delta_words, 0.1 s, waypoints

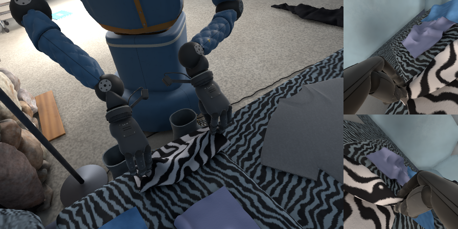R -130 465 286, -2 97 -25, 49 -21 -84, 1, tips 16 37 125, 24 55 126, 6 53 127, -13 48 121. L 69 468 399, 6 99 -11, -50 13 86, 0, tips 15 -37 124, 24 -52 125, 6 -52 126, -13 -48 121. Camera 826, -8 70 71, 99 12 0

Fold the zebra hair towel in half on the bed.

R right 3 up 4 near 6 tipaway 0 close 1t506537481i498478489m500485492r500501500 L right 7 up 7 near 10t507465483i498523489m500513493r499499500
